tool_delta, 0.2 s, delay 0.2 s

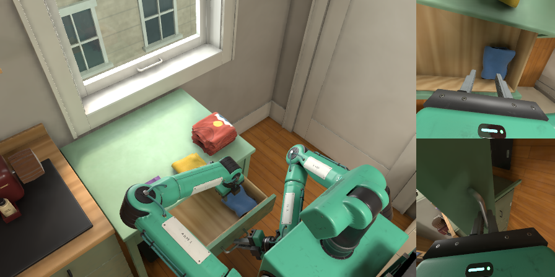R 126 1240 569, -80 52 30, 37 82 -44, 10. L 97 1132 728, 9 99 14, 77 -15 62, 46. Base. Camera 1912, 0 74 67, 100 -1 0

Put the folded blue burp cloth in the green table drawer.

R500500499500500500490 L497506541500501500500 B500500500
